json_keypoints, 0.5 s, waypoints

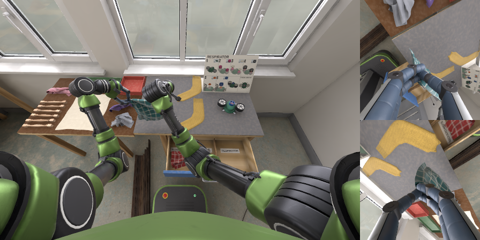R 597 73 1047, 32 4 -95, -82 52 -26, 0, tips 0 -4 146, 12 2 147, -12 3 148. L 588 297 1047, 18 -29 -94, 81 -51 31, 0, tips 0 2 144, 12 2 146, -12 -1 147. Base. Head 0 57. Camera 104 2 1601, 54 0 -84, 0 -100 0
{"right": {"points": [558.1, 67.9, 1160.4, 605.2, 67.4, 1049.6, 588.9, 77.8, 1044.4], "thumb": [0.0, -4.4, 145.8], "index": [11.5, 2.3, 147.0], "middle": [-11.5, 3.4, 147.7]}, "left": {"points": [566.5, 330.9, 1159.6, 596.3, 291.6, 1049.7, 580.2, 301.7, 1043.6], "thumb": [0.0, 2.2, 143.8], "index": [11.5, 1.9, 145.7], "middle": [-11.5, -1.0, 146.7]}, "base": [0.0, 0.0, 0.000], "head": [0.002, 0.999]}

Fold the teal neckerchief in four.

{"right": {"points": [549.1, 67.9, 1158.5, 596.0, 70.2, 1047.7, 579.0, 79.6, 1042.5], "thumb": [0.0, 22.5, 128.8], "index": [11.5, -19.6, 134.9], "middle": [-11.5, -20.0, 134.5]}, "left": {"points": [558.2, 332.5, 1158.3, 590.1, 293.8, 1048.8, 573.4, 303.7, 1042.3], "thumb": [0.0, -20.2, 129.6], "index": [11.5, 20.2, 134.7], "middle": [-11.5, 19.9, 134.1]}, "base": [0.1, 0.2, 0.000]}
